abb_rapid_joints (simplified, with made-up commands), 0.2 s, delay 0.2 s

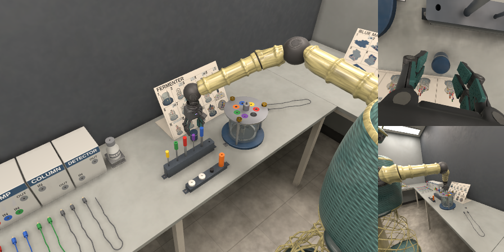R joints 96 4 60 69 -72 -65 67, 844 134 88, 0 0 -100, 14 99 0, 64. Torso joints 724. Base. Camera -34 775 1112, 60 -42 -68, -59 -80 -3
MoveAbsJ [96.4,3.9,59.7,69.0,-71.8,-65.3,67.5], v10, fine, tool0;
g_MoveTo 64.2;
Set_torso [724.5];
Set_base [0.0,0.0,0.0];

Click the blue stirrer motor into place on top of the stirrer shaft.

MoveAbsJ [94.4,3.3,58.6,67.8,-72.6,-63.5,67.4], v80, fine, tool0;
Set_torso [723.7];
Set_base [0.1,0.0,0.0];
